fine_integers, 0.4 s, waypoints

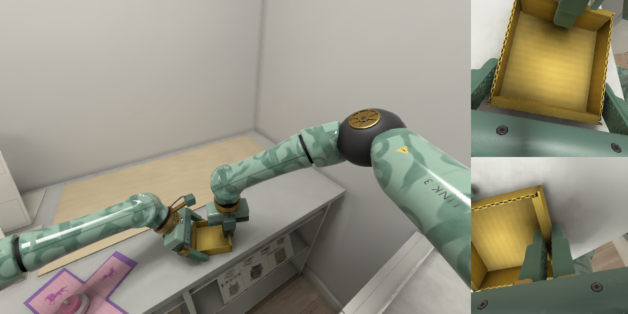R 504 -55 31, 0 0 -100, -2 -100 0, 7. L 507 23 16, -1 -63 -78, -100 1 0, 106. Base. Camera 178 -16 530, 81 -15 -56, -18 -98 0
50373,-5499,3085,-31411,258,-51,719,50677,2251,1565,18185,-18405,6395,10639,0,0,0

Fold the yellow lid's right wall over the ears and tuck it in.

50449,-5461,2324,-33026,258,81,622,50665,3997,1815,18392,-18387,6224,10136,-7,7,0
